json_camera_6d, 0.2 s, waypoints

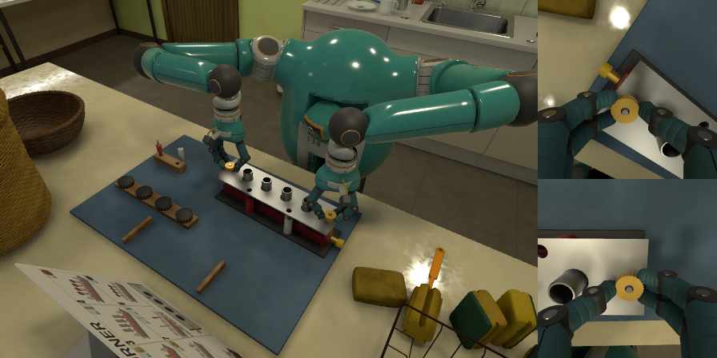R -101 -39 888, -2 74 67, -85 -37 38, 19, tips 0 -18 145, 12 18 147, -12 17 147. L 139 80 767, -2 74 67, -100 -1 -2, 19, tips 0 18 145, 12 -17 146, -12 -18 146. Base. Camera 683, 2 -74 -67
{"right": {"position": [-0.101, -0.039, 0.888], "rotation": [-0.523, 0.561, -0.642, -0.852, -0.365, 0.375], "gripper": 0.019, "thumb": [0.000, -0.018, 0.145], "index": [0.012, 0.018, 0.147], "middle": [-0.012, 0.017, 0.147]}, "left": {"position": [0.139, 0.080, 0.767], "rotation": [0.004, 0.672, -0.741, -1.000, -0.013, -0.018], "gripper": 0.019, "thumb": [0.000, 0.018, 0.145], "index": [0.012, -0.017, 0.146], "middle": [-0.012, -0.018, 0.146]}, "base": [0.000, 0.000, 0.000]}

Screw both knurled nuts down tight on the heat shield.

{"right": {"position": [-0.102, -0.038, 0.888], "rotation": [-0.844, 0.342, -0.414, -0.536, -0.575, 0.618], "gripper": 0.003, "thumb": [0.000, -0.010, 0.142], "index": [0.012, 0.012, 0.145], "middle": [-0.012, 0.012, 0.144]}, "left": {"position": [0.139, 0.079, 0.768], "rotation": [-0.427, 0.604, -0.673, -0.904, -0.306, 0.298], "gripper": 0.004, "thumb": [0.000, 0.009, 0.141], "index": [0.012, -0.012, 0.144], "middle": [-0.012, -0.009, 0.143]}, "base": [0.000, 0.000, 0.000]}
